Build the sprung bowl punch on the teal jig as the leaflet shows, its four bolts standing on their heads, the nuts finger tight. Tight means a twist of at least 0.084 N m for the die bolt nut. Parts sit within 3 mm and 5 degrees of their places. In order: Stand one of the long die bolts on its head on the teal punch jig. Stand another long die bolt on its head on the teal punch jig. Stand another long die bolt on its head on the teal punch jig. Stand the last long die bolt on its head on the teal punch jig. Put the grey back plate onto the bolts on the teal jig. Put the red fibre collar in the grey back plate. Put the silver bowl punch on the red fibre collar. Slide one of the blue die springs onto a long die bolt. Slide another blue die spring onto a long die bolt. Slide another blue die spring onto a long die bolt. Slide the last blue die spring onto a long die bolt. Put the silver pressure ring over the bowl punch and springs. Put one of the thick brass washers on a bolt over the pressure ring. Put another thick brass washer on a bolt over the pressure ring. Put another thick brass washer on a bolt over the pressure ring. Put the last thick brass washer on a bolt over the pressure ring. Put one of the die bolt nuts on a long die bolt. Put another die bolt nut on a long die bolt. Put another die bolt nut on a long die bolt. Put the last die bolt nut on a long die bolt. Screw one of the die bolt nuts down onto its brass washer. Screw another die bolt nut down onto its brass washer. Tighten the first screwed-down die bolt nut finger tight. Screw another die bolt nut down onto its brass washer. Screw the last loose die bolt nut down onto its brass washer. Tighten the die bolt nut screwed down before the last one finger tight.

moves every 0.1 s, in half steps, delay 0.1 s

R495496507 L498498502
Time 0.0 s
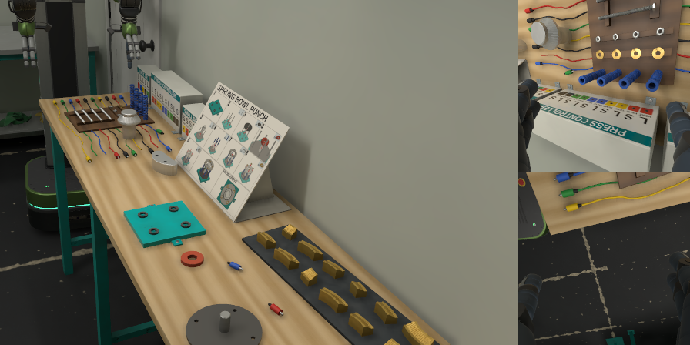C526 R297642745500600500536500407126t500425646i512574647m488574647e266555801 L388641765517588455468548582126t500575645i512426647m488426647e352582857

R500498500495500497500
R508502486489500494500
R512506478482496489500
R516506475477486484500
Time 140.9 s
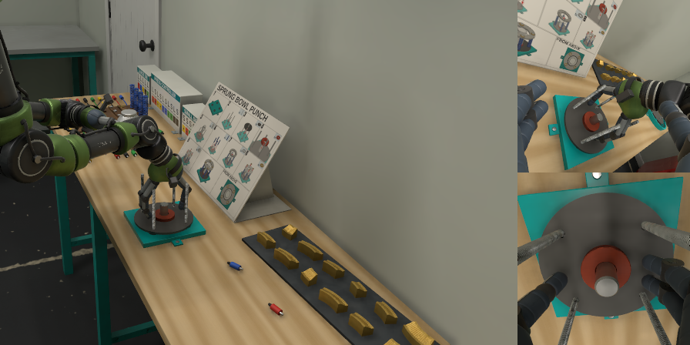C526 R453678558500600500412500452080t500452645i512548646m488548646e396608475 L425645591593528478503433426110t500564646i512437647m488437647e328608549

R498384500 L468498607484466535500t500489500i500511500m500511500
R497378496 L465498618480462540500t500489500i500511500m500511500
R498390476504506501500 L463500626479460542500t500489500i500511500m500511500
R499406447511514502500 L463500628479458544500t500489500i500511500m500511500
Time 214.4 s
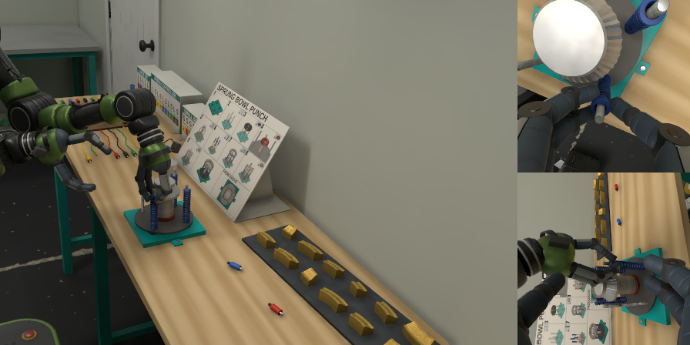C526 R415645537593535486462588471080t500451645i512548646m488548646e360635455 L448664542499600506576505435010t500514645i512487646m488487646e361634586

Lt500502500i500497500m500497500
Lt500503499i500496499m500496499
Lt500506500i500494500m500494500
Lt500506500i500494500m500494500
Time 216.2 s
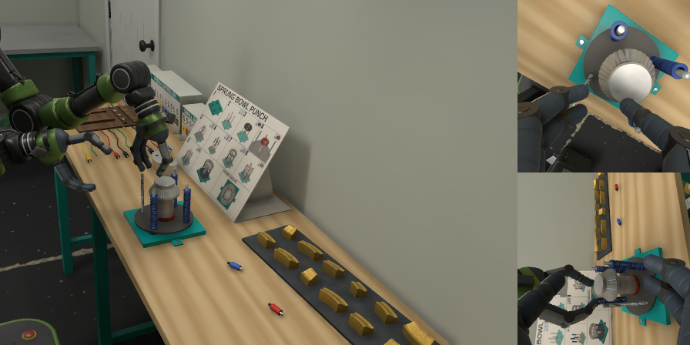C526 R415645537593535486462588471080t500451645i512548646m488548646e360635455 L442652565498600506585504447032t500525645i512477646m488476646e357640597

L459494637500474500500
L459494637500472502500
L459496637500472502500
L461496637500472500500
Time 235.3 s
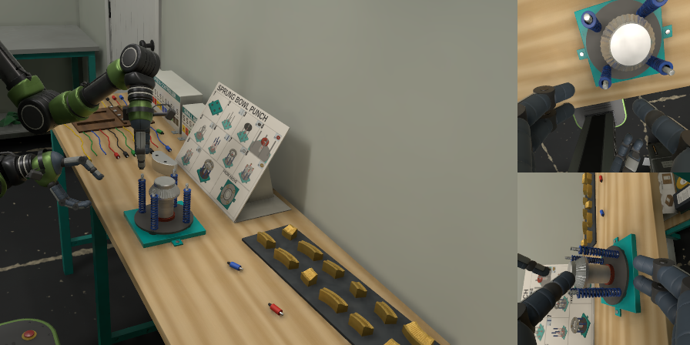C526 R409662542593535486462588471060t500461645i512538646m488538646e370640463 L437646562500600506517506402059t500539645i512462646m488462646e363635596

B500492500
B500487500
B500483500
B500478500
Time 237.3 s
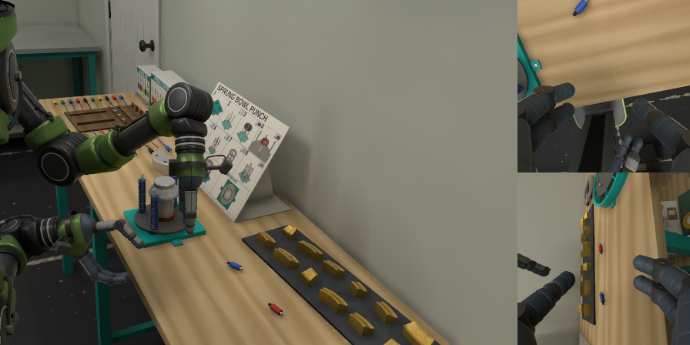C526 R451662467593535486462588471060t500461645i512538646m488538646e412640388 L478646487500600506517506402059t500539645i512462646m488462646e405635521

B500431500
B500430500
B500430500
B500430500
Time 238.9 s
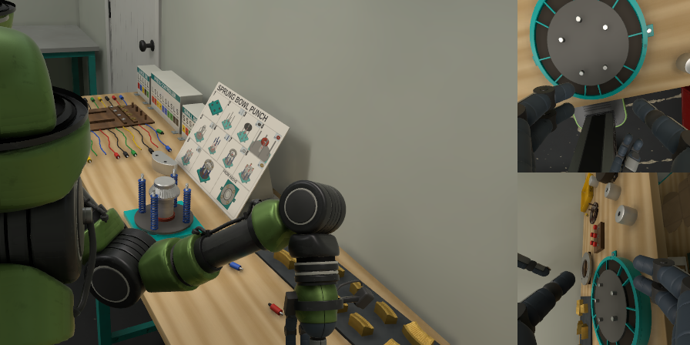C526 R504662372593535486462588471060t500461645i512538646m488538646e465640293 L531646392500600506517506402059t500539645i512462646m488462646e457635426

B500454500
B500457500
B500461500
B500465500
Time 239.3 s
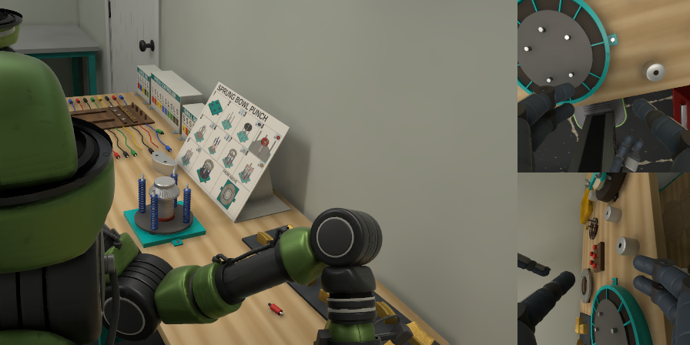C526 R513662356593535486462588471060t500461645i512538646m488538646e474640277 L540646376500600506517506402059t500539645i512462646m488462646e466635411

B500469500
B500472500
B500477500
B500481500
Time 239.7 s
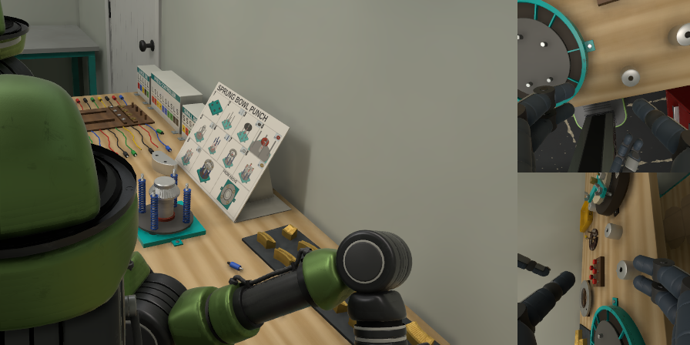C526 R518662346593535486462588471060t500461645i512538646m488538646e480640267 L546646366500600506517506402059t500539645i512462646m488462646e472635400

B500486500
B500490500
B500495500
hold
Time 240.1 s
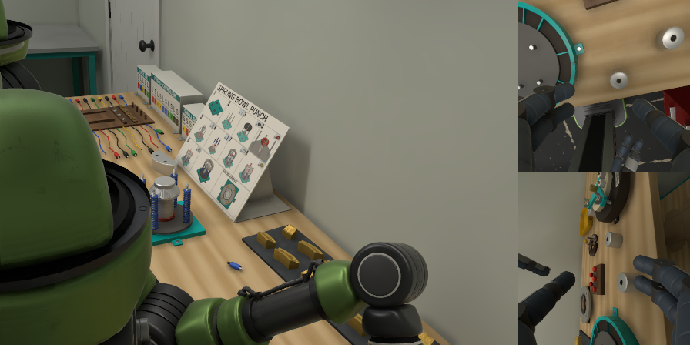C526 R520662342593535486462588471060t500461645i512538646m488538646e482640263 L548646362500600506517506402059t500539645i512462646m488462646e474635396

hold
L514484512500496500500
L536470522500492500500
L565452537500486500500
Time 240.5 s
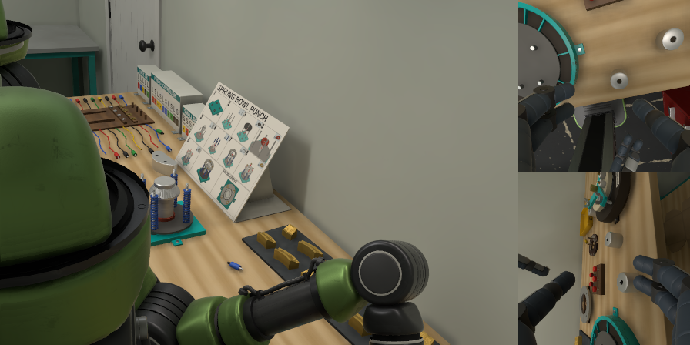C526 R520662342593535486463588471060t500461645i512538646m488538646e482640263 L550644364500600506519506402059t500539645i512462646m488462646e476633397

L586446550500482500500
L602442560500478498500
R499498504 L607444567500476498500
R510498523501500506500 L609446568500474498500
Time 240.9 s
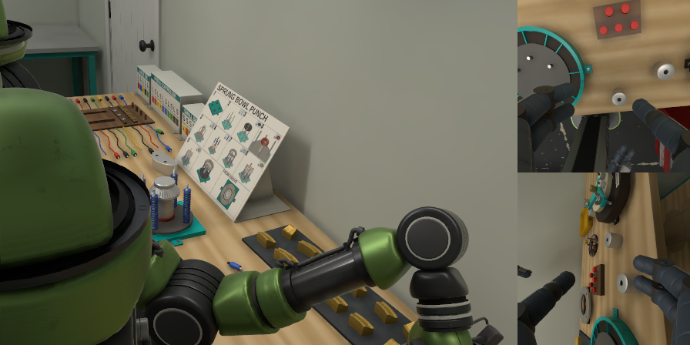C526 R521662342593535486462588471060t500461645i512538646m488538646e482640263 L567635372499600506530506405059t500539645i512462646m488462646e488622400

R524498545501498516500 L610450572498470498500
R541498574502498526500 L608454575497468496500
R555496598502496534500 L607458579499464496500
R566496614503496538500 L606462585499460496500
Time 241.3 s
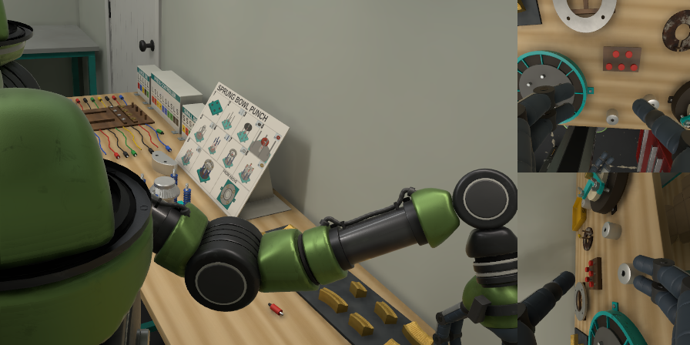C526 R527663352587547486452583471060t500461645i512538646m488538646e468645269 L586628385498600505547505412059t500539645i512462646m488462646e499605405

R573496619505494542500 L601470592499456496500
R576496621505494542500 L591482602499452496500
R576498623505492542500 L574496613499448496500
R576498623505492542500 L550512623499444496500
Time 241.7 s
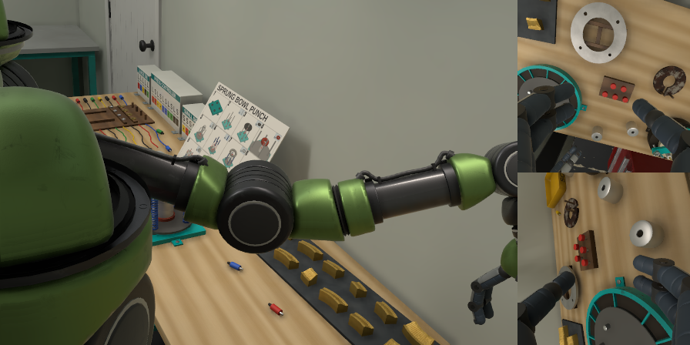C526 R539663372574567489433569471060t500461645i512538646m488538646e461655292 L602624401498600504569504428059t500539645i512462646m488462646e507585413

R574500623505494542500 L526526629499444496500
R574500623505494542500 L500542632499448496500
R574500623503494542500 L482550629500452498500
R576502621503494542500 L464556624500458498500
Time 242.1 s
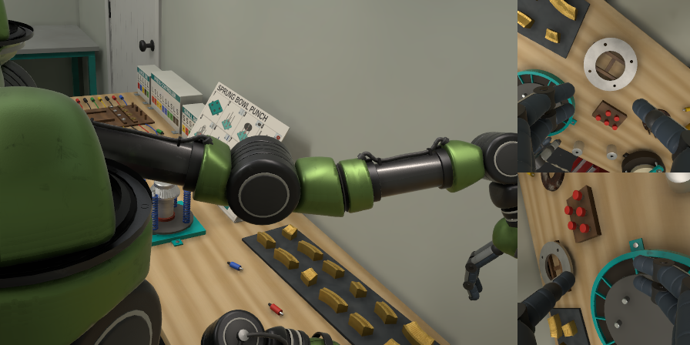C526 R552664393555583493419551471060t500461645i512538646m488538646e470658320 L605630423498600502588503453059t500539645i512462646m488462646e506588422

R576502621503494542500 L456558619500462498500
R575506619505494542500 L447560617500466498500
R573506619505494542500 L443562615500470500500
R573508617505496542500 L440562614500472500500
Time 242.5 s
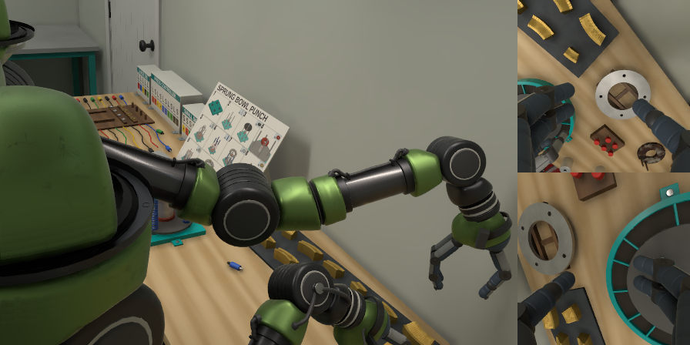C526 R565666414533594496410530469060t500461645i512538646m488538646e486652344 L598640444498600501596502473059t500539645i512462646m488462646e499603431

R573508617505496540500 L440562612500474500500
R572510613505496540500 L438562610500474500500
R569512608504496538500 L437564608500476500500
R556510588503496532500 L437564608500478500500
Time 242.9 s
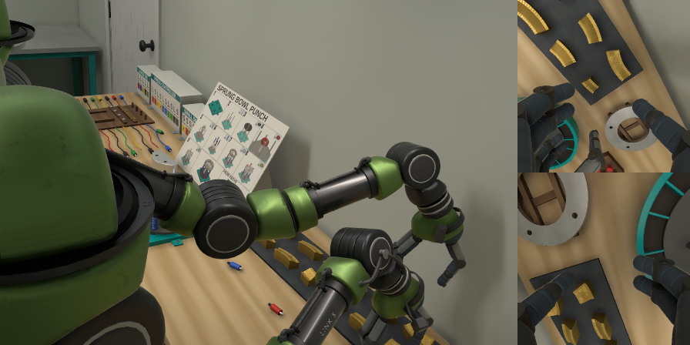C526 R577668434509600498406508467060t500461645i512538646m488538646e504638363 L588651463498600501599502488059t500539645i512462646m488462646e491614438

R539506564504498522500 L437566606500480500500
R520504535502498512500 L438566602500482500500
L443566593500482500500
R500500502502500502500 L454556573500486500500
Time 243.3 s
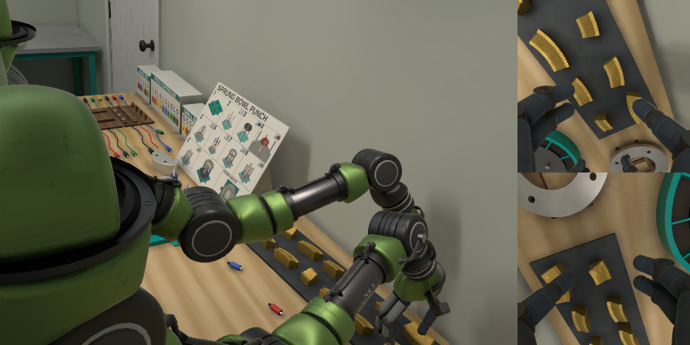C526 R583669442499600499406499466060t500461645i512538646m488538646e512628370 L578663481498600500600502499059t500539645i512462646m488462646e483621445

L466542552500490500500
L480526528
hold
L496502501
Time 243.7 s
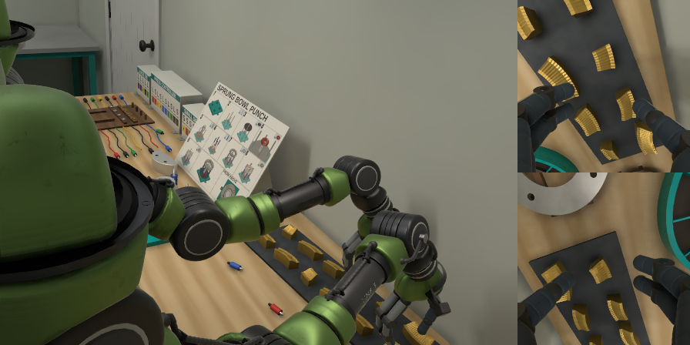C526 R583669442499600500406499466060t500461645i512538646m488538646e512628370 L574669489498600499600502504059t500539645i512462646m488462646e480622448

hold
hold
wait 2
R499498496 L499496494
R499498494 L501496494
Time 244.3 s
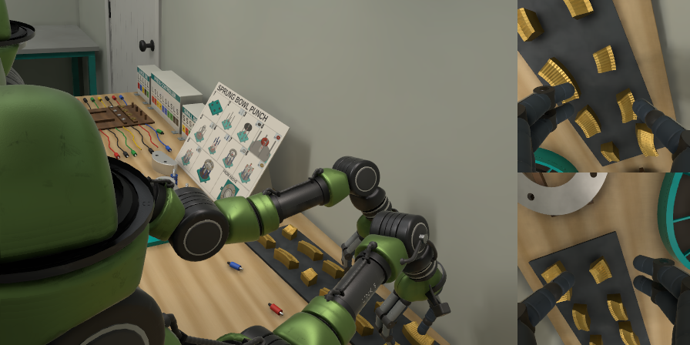C526 R583669442499600500406499466060t500461645i512538646m488538646e512628370 L574669489498600500600502504059t500539645i512462646m488462646e480622448

hold
R499498496 L499498496
hold
hold
B500498500
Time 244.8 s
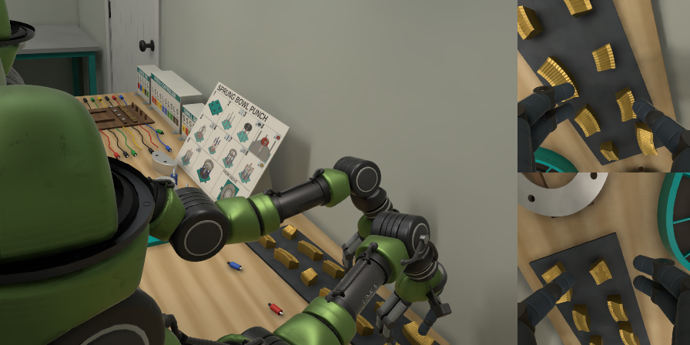C526 R583669442499600500406499466060t500461645i512538646m488538646e512628370 L574669488498600500600502504059t500539645i512462646m488462646e480622447

B500491500
B500478500
B500464501
R504498487 L504496487502500500500 B500452501
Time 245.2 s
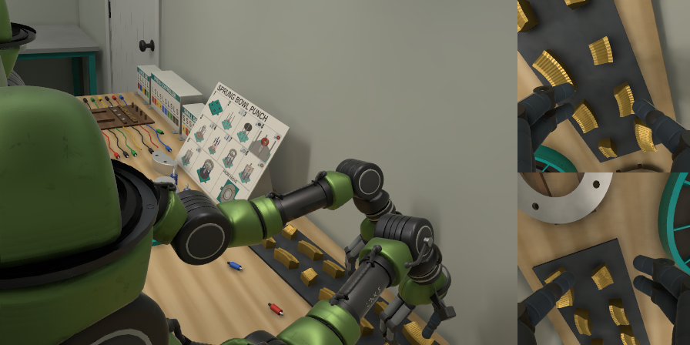C526 R586669436499600499406499466060t500461645i512538646m488538646e516628363 L577670482499600499600502504059t500539645i512462646m488462646e484622440

B500444501
B500438501
B500435501
B501436501
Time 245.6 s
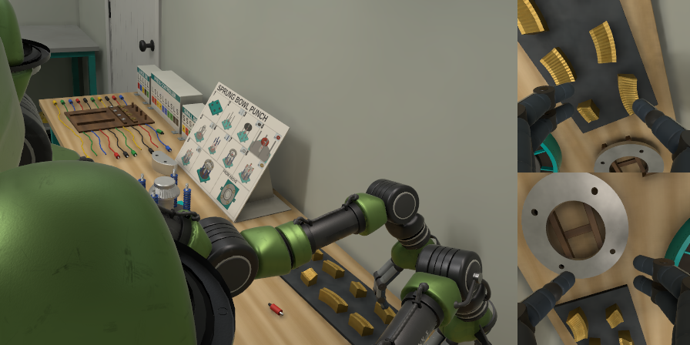C526 R599669413499600500406499466060t500461645i512538646m488538646e528628341 L590669459499600500600501504059t500539645i512462646m488462646e496622419

B501440501
B500447501
B500457500
B500469500
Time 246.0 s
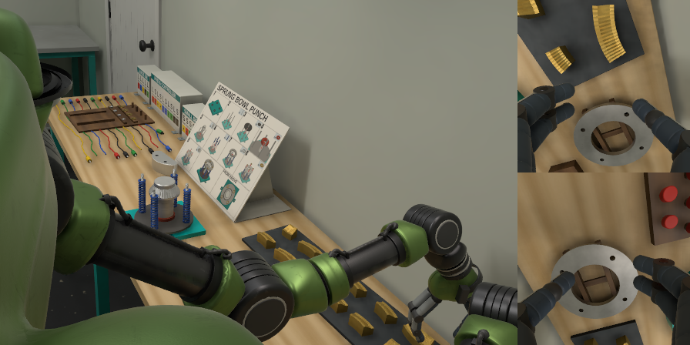C526 R610669394498600500406499466060t500461645i512538646m488538646e540628322 L601669440498600500600502504059t500539645i512462646m488462646e507623399

B500482500
hold
hold
hold
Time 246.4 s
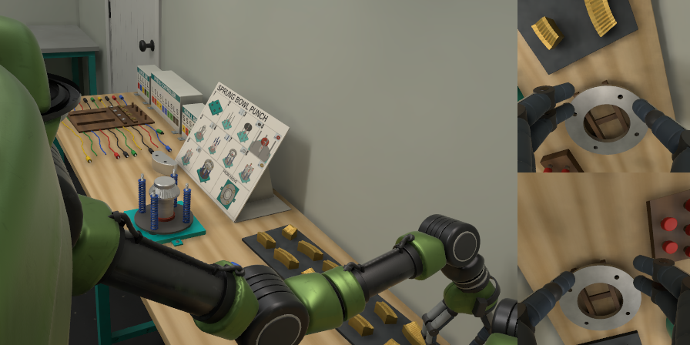C526 R612669390499600500406499466060t500461645i512538646m488538646e542628318 L603669436499600500600501504059t500539645i512462646m488462646e509623395

hold
hold
hold
R499516496 L499516494 B500500500
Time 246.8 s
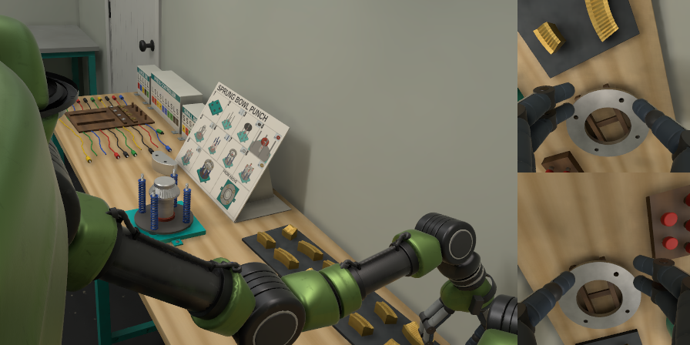C526 R612669390499600500406499466060t500461645i512538646m488538646e542628318 L603669436499600500600501504059t500539645i512462646m488462646e509623395

R498536500 L497536496
R497556505 L497556496
R499564504 L499562496
R498566502 L501566492
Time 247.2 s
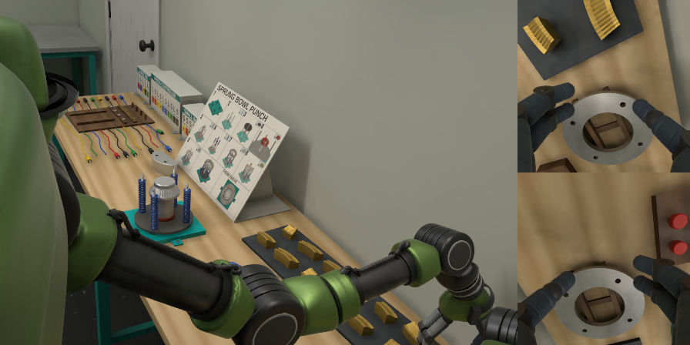C526 R612677391498600500406498466060t500461645i512538646m488538646e541629318 L603677436498600500600502504059t500539645i512462646m488462646e509623395

R500564500 L501564492
R498554500 L500554490
R498540502 L501540492
R496528503 L499528494
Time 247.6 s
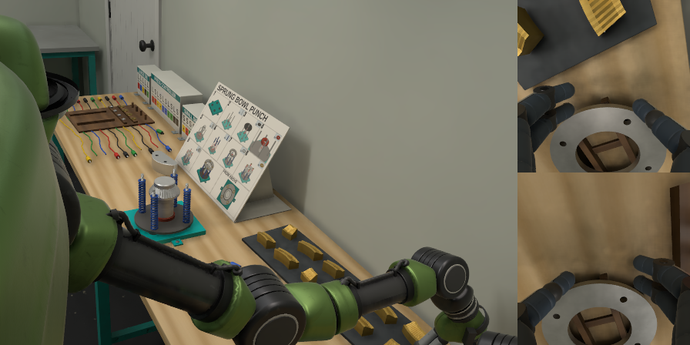C526 R612687392498600500406498466060t500461645i512538646m488538646e541628318 L603687435498600500600502504059t500539645i512462646m488462646e509623395

R498522502 L499520494
R498514500 L497512496
hold
hold
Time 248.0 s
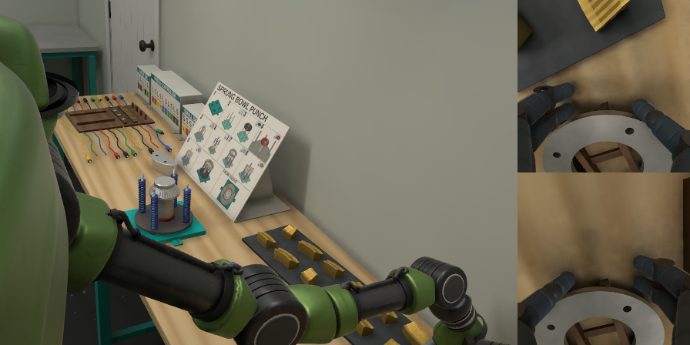C526 R612690392499600500406499466060t500462645i512538646m488538646e541628319 L603690435499600500600501504059t500539645i512462646m488462646e510623395

Rt500499501
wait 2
R496502503 L499500492
R495502509 L502500486
R494502513 L503500481
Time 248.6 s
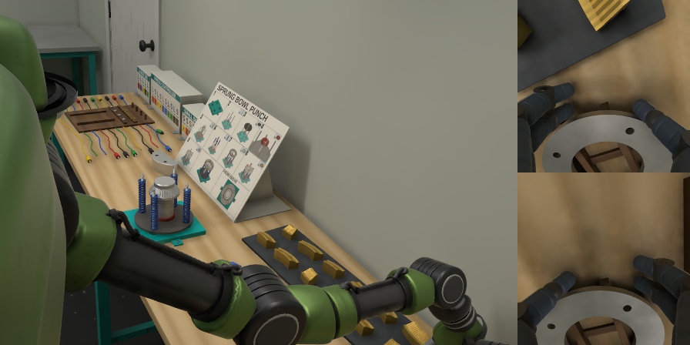C526 R612690393499600500406499466060t500461646i512538646m488538646e541627319 L603690434499600500600501504059t500539645i512462646m488462646e509623394

R494502515 L503500479t500501501
R494502513t500498500 L501500480
R494500515 L502500477
hold
